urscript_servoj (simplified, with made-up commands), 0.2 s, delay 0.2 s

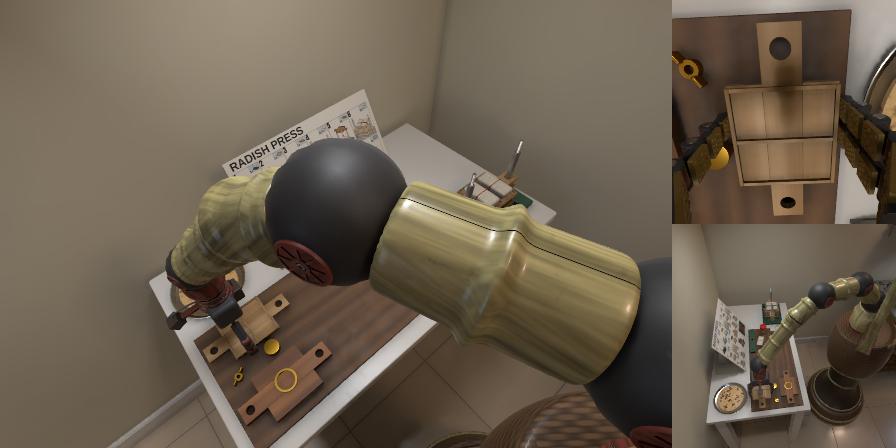R joints -60 48 28 63 0 41 112, 376 613 27, 0 1 -100, 78 62 0, 101. Torso joints 255. Camera 47 335 801, 62 6 -78, -1 -100 -8
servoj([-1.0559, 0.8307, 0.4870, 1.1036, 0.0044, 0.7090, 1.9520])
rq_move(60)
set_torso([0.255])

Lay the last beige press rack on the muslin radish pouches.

servoj([-1.0521, 0.7972, 0.4875, 1.1258, 0.0048, 0.7199, 1.9478])
rq_move(85)
